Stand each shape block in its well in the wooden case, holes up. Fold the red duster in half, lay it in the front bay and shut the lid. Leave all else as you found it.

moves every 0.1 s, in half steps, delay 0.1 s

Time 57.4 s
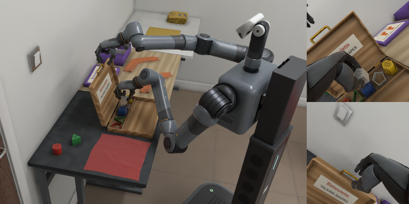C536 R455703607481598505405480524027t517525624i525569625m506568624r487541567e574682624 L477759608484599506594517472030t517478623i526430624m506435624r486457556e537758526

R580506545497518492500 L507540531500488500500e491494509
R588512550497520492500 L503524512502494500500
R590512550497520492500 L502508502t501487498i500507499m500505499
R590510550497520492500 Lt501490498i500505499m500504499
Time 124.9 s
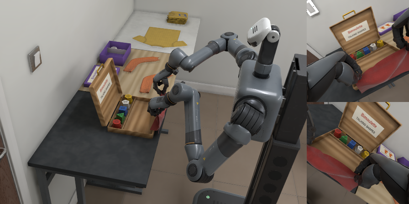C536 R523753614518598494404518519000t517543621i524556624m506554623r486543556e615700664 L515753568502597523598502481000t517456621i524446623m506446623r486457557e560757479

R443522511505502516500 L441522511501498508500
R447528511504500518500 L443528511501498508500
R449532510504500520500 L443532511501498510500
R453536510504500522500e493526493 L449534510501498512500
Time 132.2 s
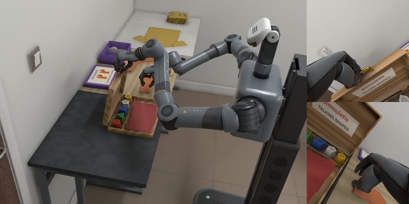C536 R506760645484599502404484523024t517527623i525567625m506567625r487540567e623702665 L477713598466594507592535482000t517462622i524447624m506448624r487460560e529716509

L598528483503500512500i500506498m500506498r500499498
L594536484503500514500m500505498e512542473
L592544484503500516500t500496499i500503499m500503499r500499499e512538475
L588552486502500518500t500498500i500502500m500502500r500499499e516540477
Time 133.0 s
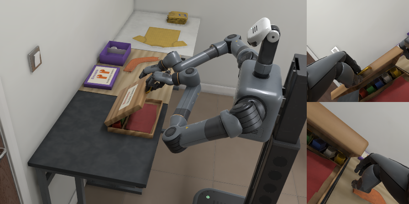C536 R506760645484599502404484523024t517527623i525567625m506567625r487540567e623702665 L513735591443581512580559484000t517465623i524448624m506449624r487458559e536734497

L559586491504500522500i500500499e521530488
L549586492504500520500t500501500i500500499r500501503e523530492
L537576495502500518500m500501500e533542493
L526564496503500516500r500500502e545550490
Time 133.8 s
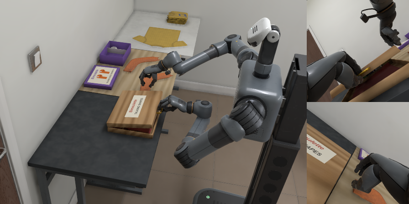C536 R506760645484599502404484523024t517527623i525567625m506567625r487540567e623702665 L526762589425565515564576487003t517467623i524447624m506447626r487459564e548749493

L506536499501500508500t501496499m500502498r500500499
L504534498501500508500m500502499
L504534500501500508500t500498499
L504532500501500506500i500501500
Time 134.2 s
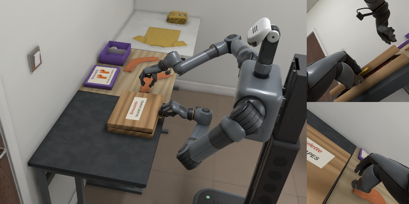C536 R506760645484599502404484523024t517527623i525567625m506567625r487540567e623702665 L527770589420559516557581488002t517466623i524447624m506448625r487459563e552751494

L502520500502500504500r500500501
hold
Lt500498501i500496500m500494500r500500503
Lm500493500
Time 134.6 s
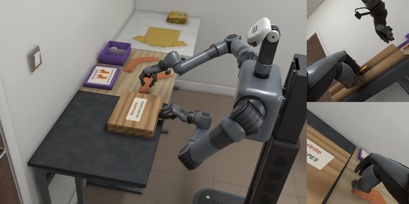C536 R506760645484599502404484523024t517527623i525567625m506567625r487540567e623702665 L527773589419557516556582489002t517464623i524445625m506447625r487459565e552752494

Lt500501501i501495499m500491499
Lt500507500i501492499m500491499
Lt500509500i501492500m500493500
Lm500494501
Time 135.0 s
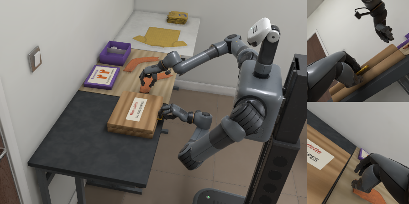C536 R507760645484599502404484523024t517527623i525567625m506567625r487540567e623702665 L527773589419557516556582489013t517468624i525438624m506438623r487459566e553752494

L498500500i500495501m500494501
L498500500
L500498500t500502500i501494501m500493502
L508490497t500503500i501492501m500492502e507506495
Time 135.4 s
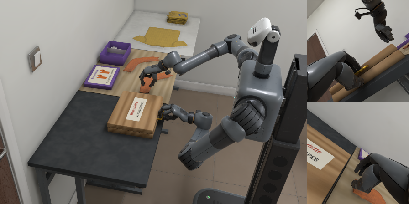C536 R507760645484599502404484523024t517527623i525567625m506567625r487540567e624702665 L528773589419557516556582489021t517472624i525435624m506435624r487459566e553752494

L520482496e517512491
L525474494498500498500t500507500i501492500m500492500e517512491
L524466496499500494500t500512500i501491500m500491499e519514492
L516454497497500486500m500493499e521516490
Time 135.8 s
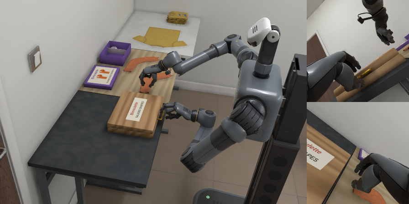C536 R506760645484599502404484523024t517527623i525567625m506567625r487540567e623702665 L532767588421559516558581488041t517480624i526424625m506423625r487459566e556755492

L510440497496500480500m500497500
L506430497496500476500
L506430499496500474500
L508442499496500478500
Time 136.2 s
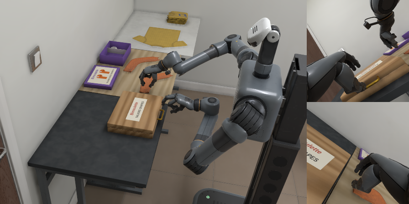C536 R506760645484599502404484523024t517527623i525567625m506567625r487540567e623702665 L535753587433573514572568486050t517486624i527420625m506420625r487459566e559756493

L506456499495500484500e498496520
L502476500
L500492500
hold
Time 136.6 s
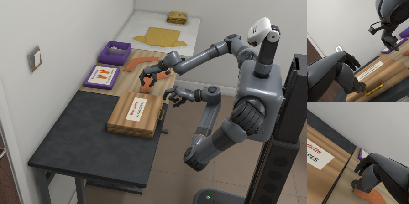C536 R506760645484599502404484523024t517527623i525567625m506567625r487540567e623702665 L536748587439578512577562484050t517486624i527420625m506420625r487459566e559756496

hold
hold
hold
hold
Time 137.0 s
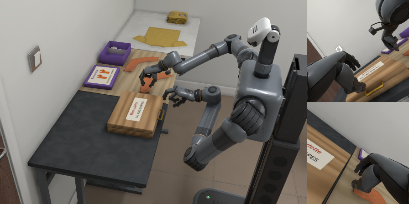C536 R506760645484599502404484523024t517527623i525567625m506567625r487540567e623702665 L536748587439578512576563484050t517486624i527420625m506420625r487459566e559756496

hold
hold
hold
hold
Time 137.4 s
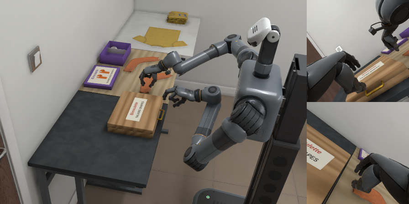C536 R506760645484599502404484523024t517527623i525567625m506567625r487540567e623702665 L536748587439578512576563484050t517486624i527420625m506420625r487459566e559756496

done
